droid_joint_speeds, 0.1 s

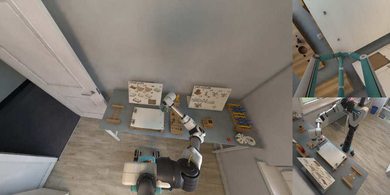R joints 50 34 -52 98 62 -98 20, 598 -165 937, 2 13 -99, 87 49 8, 0, tips 0 -8 198, 5 3 198, -5 2 199. Torso joints 470. Base. Camera 51 -4 1984, 57 4 -82, 6 -100 0

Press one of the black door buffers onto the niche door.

[0.08, -0.10, -0.15, -0.08, -0.11, -0.14, 0.00, 0.99, 0.000, -0.050, 0.022, 0.076, 0.041, 0.032, -0.075, 0.042, 0.031, 0.000, 0.000, 0.000, 0.00]
